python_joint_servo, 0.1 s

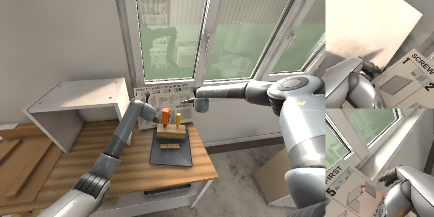R joints 90 59 -113 73 -140 31 -6, 773 -306 944, 74 42 -53, 37 -91 -21, 96, tips 17 -11 122, 29 104 124, 6 105 125, -18 105 121. L joints 40 1 -15 75 153 71 -52, 755 29 946, 78 -34 -52, -27 -94 21, 96, tips 17 12 122, 29 -104 124, 6 -105 124, -18 -105 121. Torso joints 658. Base. Head -9 39. Camera 135 -13 1429, 77 -12 -63, -15 -99 0
right.servo_j([1.569, 1.025, -1.977, 1.265, -2.443, 0.545, -0.111])
right.gripper.move(0.096)
right.move_thumb(0.017, -0.011, 0.122)
right.move_index(0.029, 0.104, 0.124)
right.move_middle(0.006, 0.105, 0.125)
right.move_ring(-0.018, 0.105, 0.121)
left.servo_j([0.698, 0.011, -0.269, 1.315, 2.663, 1.240, -0.909])
left.gripper.move(0.096)
left.move_thumb(0.017, 0.012, 0.122)
left.move_index(0.029, -0.104, 0.124)
left.move_middle(0.006, -0.105, 0.124)
left.move_ring(-0.018, -0.105, 0.121)
torso.move(0.658)
base.move(0.000, 0.000, 0.000)
head.move(-0.153, 0.685)

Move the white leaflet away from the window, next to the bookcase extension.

right.servo_j([1.568, 1.018, -1.981, 1.248, -2.424, 0.534, -0.126])
right.move_thumb(0.017, -0.012, 0.122)
right.move_index(0.028, 0.105, 0.124)
right.move_middle(0.006, 0.106, 0.125)
left.servo_j([0.697, 0.014, -0.266, 1.313, 2.666, 1.235, -0.910])
left.move_index(0.029, -0.105, 0.124)
